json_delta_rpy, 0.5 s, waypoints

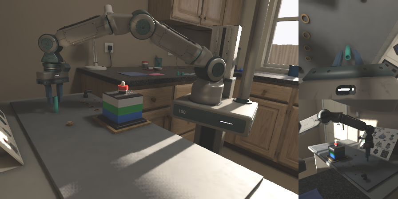R 557 -468 65, 0 0 -100, 99 11 0, 33. Camera 965 258 295, -81 -53 -26, -56 83 7

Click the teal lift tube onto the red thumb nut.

{"arm": {"position": {"x": 0.0, "y": 0.0, "z": 4.0}, "grip": 0.08}}
